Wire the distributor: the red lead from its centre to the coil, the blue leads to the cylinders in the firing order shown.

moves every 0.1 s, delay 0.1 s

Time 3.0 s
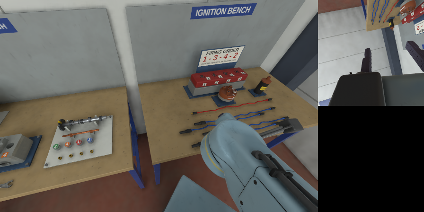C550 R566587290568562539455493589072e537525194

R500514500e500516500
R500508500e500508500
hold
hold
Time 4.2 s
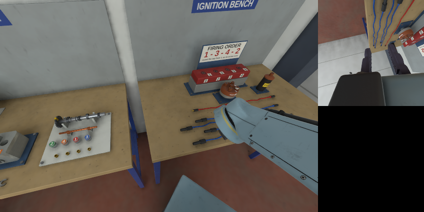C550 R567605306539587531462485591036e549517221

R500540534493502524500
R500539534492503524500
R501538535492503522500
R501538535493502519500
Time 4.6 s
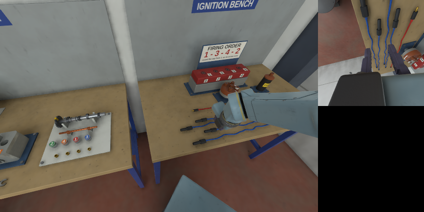C550 R567622320506598519472484595036e560519249

R502537534495501513500
R503537534497501508500
R503536534
R503533532
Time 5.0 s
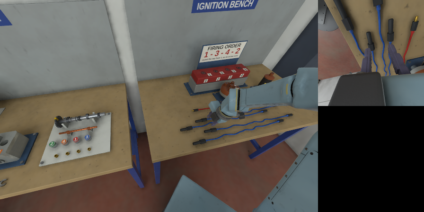C550 R568639336486598510477487596036e574530274

R502525525
R501516517
R500507508
hold
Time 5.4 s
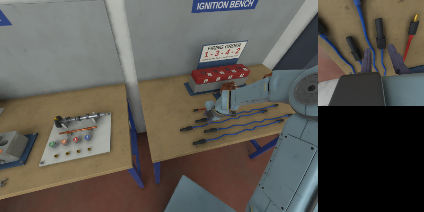C550 R569650347485598510478487597036e577539287

hold
R500499500
R500500501
R500504503
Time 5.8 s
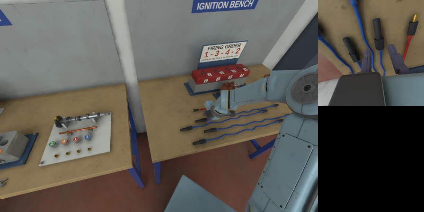C550 R569651347485598511478486596036e577539288

R500508505
R500512505
R500514504
R500513503
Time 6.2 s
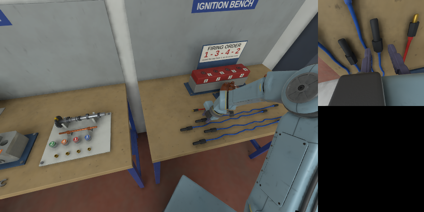C550 R569654349485598510478486597036e578542291

R499509502
R499504501501500499500
hold
R500500500500500500500
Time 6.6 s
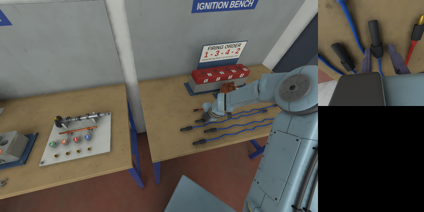C550 R569658350486598511477486596036e578544294

R501500500500500500464
hold
hold
hold
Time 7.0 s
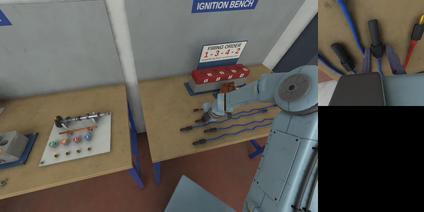C550 R569658350486598511477486596026e578544294

hold
hold
hold
hold
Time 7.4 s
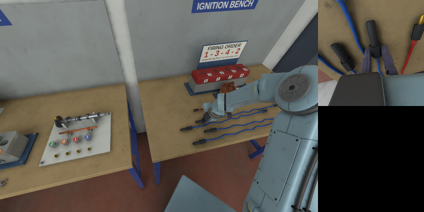C550 R569658350486598511477486596022e578544294

R500491500
R499480501501500499500
R499464504506500497500
R500452507511500494500
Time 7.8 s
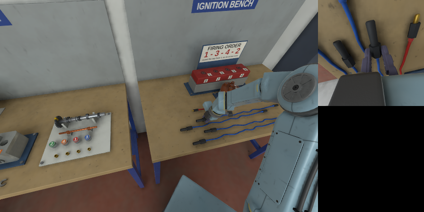C550 R569654350487598512477485596022e577542291

R501446510516499490500
R502445513519498486500
R506448517519496483500
R513450522518495480500
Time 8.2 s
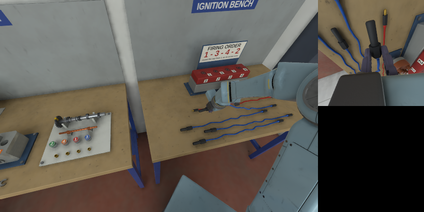C550 R569632355500594533473468591022e567530277

R522458528517494479500
R529467532515494479500
R530479531512494480500
R528487528510494482500
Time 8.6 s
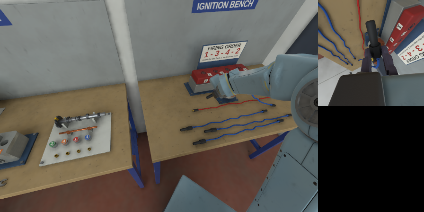C550 R578614366523580556454458578022e556526271

R527491527509493483500
R527494527509493483500
R527495527509493483500e463525532
R527494527508493482500
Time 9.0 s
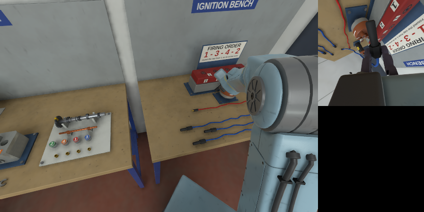C550 R590609378534563569436462567022e544532280

R533493530509492480500
R536493535511489476500
R538493538513488474500
R537493537513488475500e503554548
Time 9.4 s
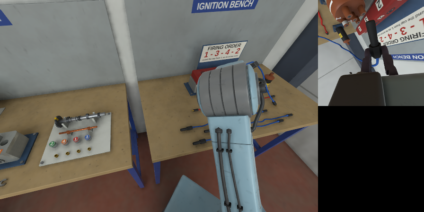C550 R604606391540542582418476553022e533547297

R539494537511490479500
R541496538509492484500
R539499539506495489500
R539501539503498495500
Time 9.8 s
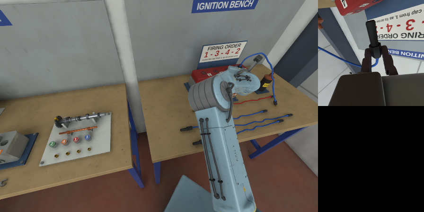C550 R620603408536516592407497537022e539568315

R535503539
R532505537
R526507535
R520509531
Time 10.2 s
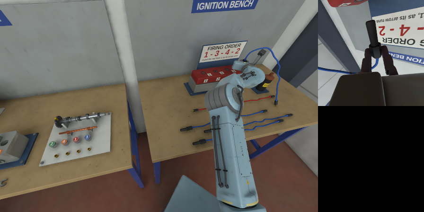C550 R635603425534512593406500535022e558582323

R516509527500500501500
R514509525
R512507520
R509506517
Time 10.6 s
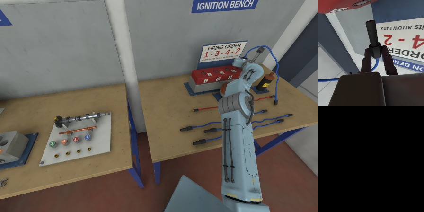C550 R641607438534512593406500534022e574594325

R508503511
hold
hold
R500499500
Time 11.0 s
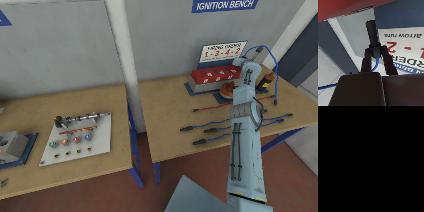C550 R644609443534512593406500534022e587603324

hold
hold
hold
R500501500
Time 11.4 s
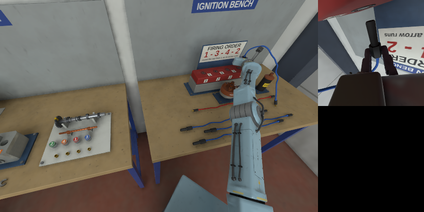C550 R644609443534512593406499534022e587603324

R501504500500500499500
R503507500
R503511500500501499500
R503513500
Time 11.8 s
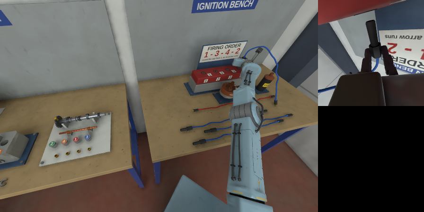C550 R645610443534512593406500535022e588605324

R501512500
R501509500
R500505500
R500501500
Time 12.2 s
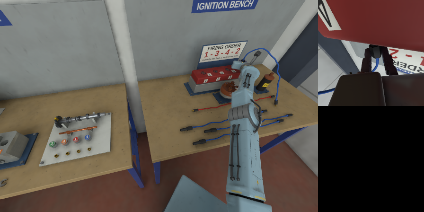C550 R645615443535511593406501535022e588607324

hold
hold
R500504500
R500509500
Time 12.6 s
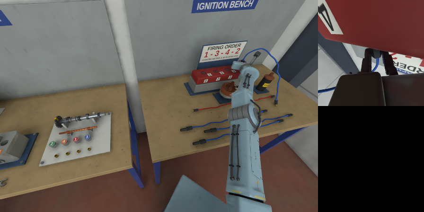C550 R645615443535511593406501535022e588608324

R500512500499500500500
R500514501497500500500
R500516501
R500518500498500499500
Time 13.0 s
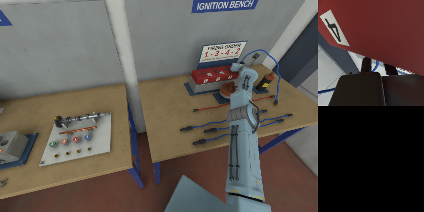C550 R646618443535512593406501535022e588610324

R500522500498500499500
R501525500498500500500
R501523500498500501500
R501521500497500502500
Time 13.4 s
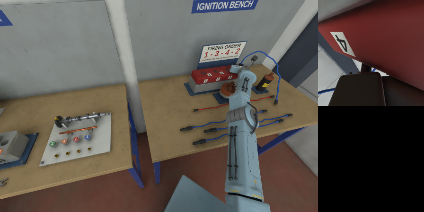C550 R646622443535511593406501535022e588612325

R501520501496500501500
R501519501495500500500
R501513501496500500500
R500507500498500500500
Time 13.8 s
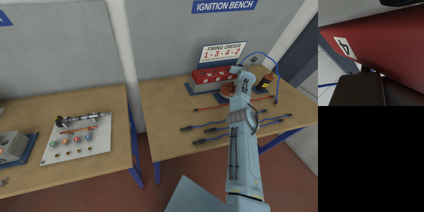C550 R646623444535511593406500535022e590614325

R500502500499500500500
R500499500
R500498500500500500500
hold
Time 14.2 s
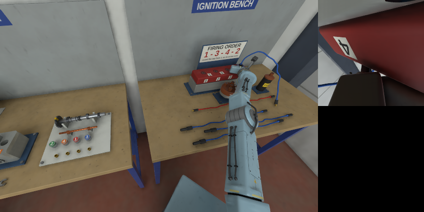C550 R646622443535511593406500535022e587611325

hold
hold
R500498500500501500510
R500498500500501500509
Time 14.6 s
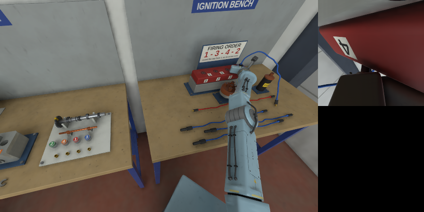C550 R645622443535511593406501535022e587611325

hold
hold
R500502500
R501503499
R502503499
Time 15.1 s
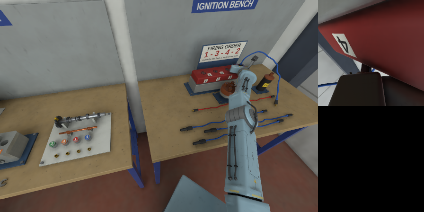C550 R646622443535511593407500536031e587611325

hold
R501500500
hold
hold
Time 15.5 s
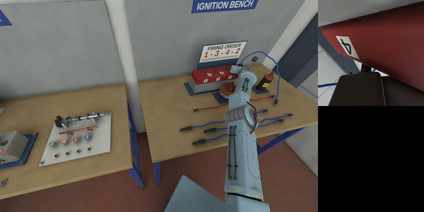C550 R646623443535511593407501536031e587611325

R497498494
R495495487e465480508
R494492480498502502500
R498495473496504504500
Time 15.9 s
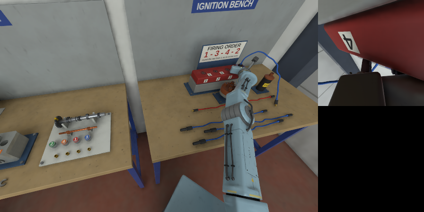C550 R645621440535511593406500535031e580607326

R499497468495506506497
R507505462492511509497
R515512455489515512500
R519516451487518513500
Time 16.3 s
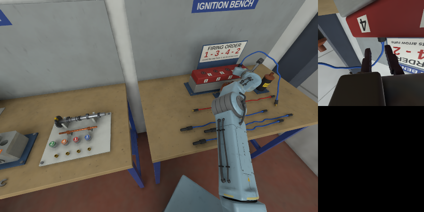C550 R646621426543522588411495545028e566592326

R519518453487518513500
R517516460489516511500
R515512467492514509500
R513511470492513508500
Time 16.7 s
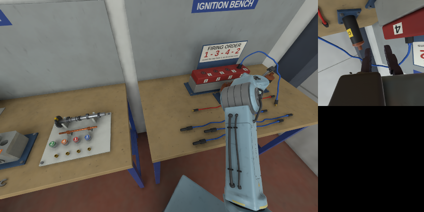C550 R653628407556545569426490567028e568575319

R515512465492514508500e541471473
R517513459491517509500e538478475
R517518456489519510500
R517520453489521510500
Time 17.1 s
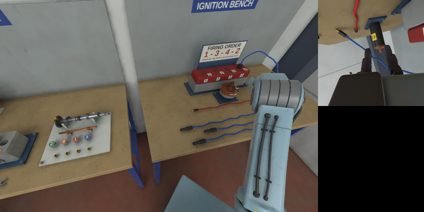C550 R659633391563559550444491582028e583564309

R517523455490520508500
R516525459492517506500
R513523467494511504500
R509517478497506502500
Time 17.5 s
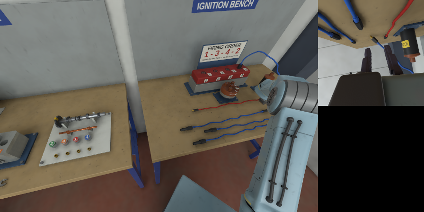C550 R666642372566572522470498595028e591563305

R504511489
hold
R500500499
hold
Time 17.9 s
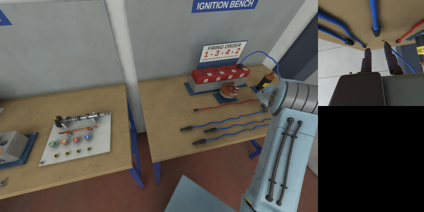C550 R669647366565574516475500597028e592564305

hold
R500504502
R499510503
R499516504
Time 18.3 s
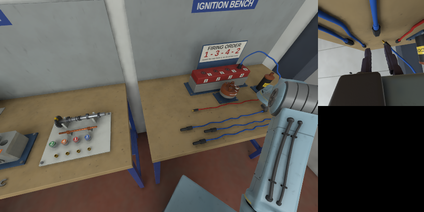C550 R669648366565574516475500597028e592564306

R499520504
R499519503
R499513501
R500506500
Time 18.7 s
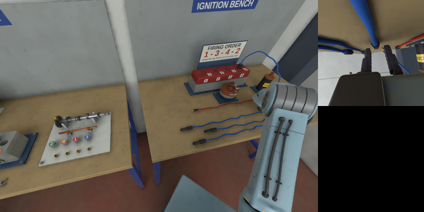C550 R668655367565574516475501597028e592569309

hold
hold
R500500499500500500472
hold
R500500500
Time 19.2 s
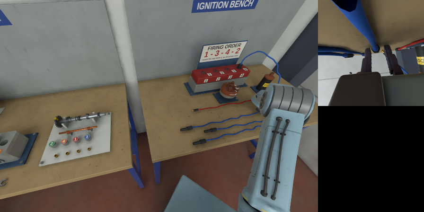C550 R668657367565574516475500597028e592570310

hold
hold
hold
hold
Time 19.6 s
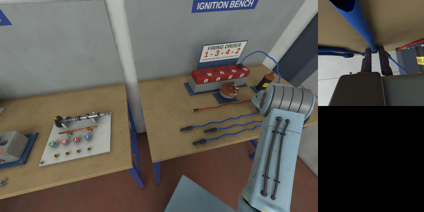C550 R668657367565574516475500597016e592570310

hold
R499493501502501501500
R497485503505503502500
R494476506511507505500
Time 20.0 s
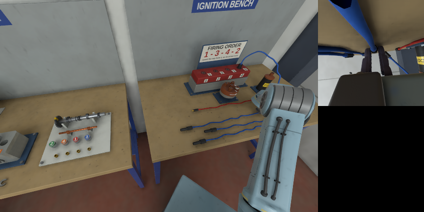C550 R668656368565574517476499597015e592569309

R490473509516510508500
R488473511519512511500
R486475513521513512500
R486477513522514513500
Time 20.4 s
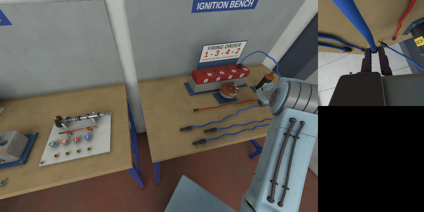C550 R664645371560576525491476597015e592562304

R484478513521514514500
R484478513520515515500
R484478514520515516500
R484478515519514516500
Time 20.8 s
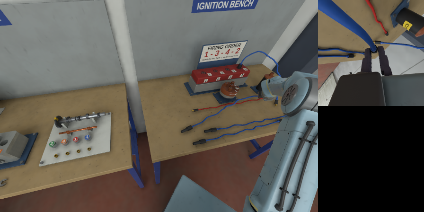C550 R658635377551578537519448583015e593555298

R483479515518514517500
R482480515517515518500
R481482516517515519500
R480484517516514520500
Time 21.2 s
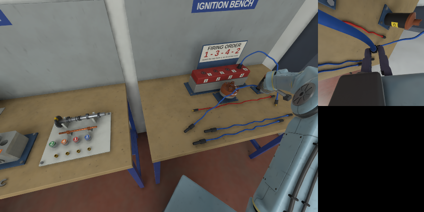C550 R650626384541577548550437559015e594552294

R479486517515513520500
R478488518514514521500
R478491518514514521500
R477494519513514522500
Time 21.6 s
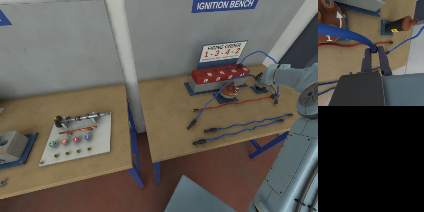C550 R642620390530576558575443534015e594550293

R477497519512513523500
R476499520511512523500
R476501520510512523500
R475503520508511521500
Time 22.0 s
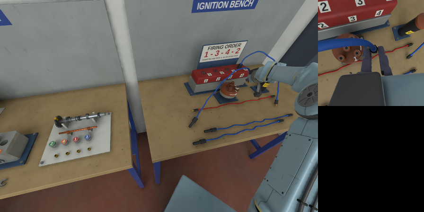C550 R631618400517571568596473504015e595552294

R476506520507509517500
R479507517505505511500
R485507511502502505500
R493504505
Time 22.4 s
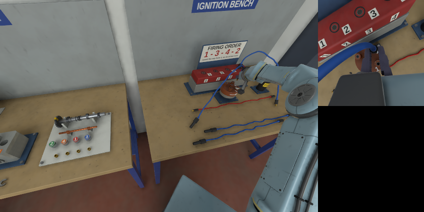C550 R621620408509567574599498490015e595556298

hold
hold
hold
R500500500
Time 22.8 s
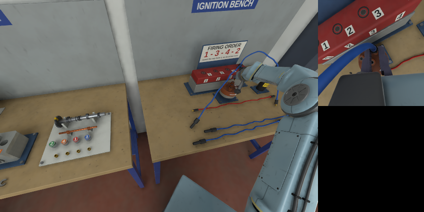C550 R619621410508567574599499489015e594557299

hold
hold
R500505500500499499500
R499509500499499498500
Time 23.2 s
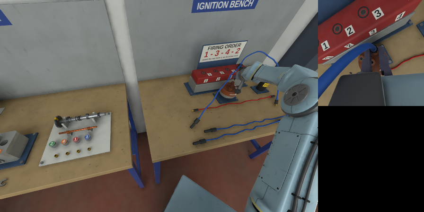C550 R619621410508567574599499489015e594557299

R500511500499499499500
R499510500
R501510499
R500510500
